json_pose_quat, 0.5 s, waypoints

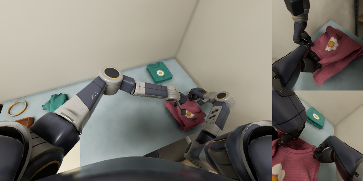R 443 -398 74, 5 4 -100, 96 26 6, 0, tips 16 39 126, 21 50 126, 8 49 126, -13 47 122, -28 49 110. L 383 -285 84, 0 0 -100, -35 94 0, 0, tips 14 -38 126, 20 -54 126, 1 -51 127, -13 -47 121, -28 -49 109. Base. Head 0 58. Camera 102 -3 729, 53 0 -85, 0 -100 0
{"right": {"position": [0.443, -0.398, 0.074], "rotation": [0.005, 0.606, 0.795, 0.030], "gripper": 0.000, "thumb": [0.016, 0.039, 0.126], "index": [0.021, 0.050, 0.126], "middle": [0.008, 0.049, 0.126], "ring": [-0.013, 0.047, 0.122], "little": [-0.028, 0.049, 0.110]}, "left": {"position": [0.383, -0.285, 0.084], "rotation": [0.000, 0.177, -0.984, 0.001], "gripper": 0.000, "thumb": [0.014, -0.038, 0.126], "index": [0.020, -0.054, 0.126], "middle": [0.001, -0.051, 0.127], "ring": [-0.013, -0.047, 0.121], "little": [-0.028, -0.049, 0.109]}, "base": [0.000, 0.000, 0.000], "head": [-0.001, 1.012]}

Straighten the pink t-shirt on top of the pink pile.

{"right": {"position": [0.440, -0.400, 0.070], "thumb": [0.019, 0.076, 0.107], "index": [0.019, 0.030, 0.117], "middle": [0.005, 0.039, 0.121]}, "left": {"position": [0.380, -0.283, 0.080], "rotation": [0.000, 0.172, -0.985, 0.002], "thumb": [0.019, -0.076, 0.107], "index": [0.020, -0.034, 0.118], "middle": [0.005, -0.038, 0.120], "little": [-0.028, -0.050, 0.109]}, "base": [0.000, 0.000, -0.001]}
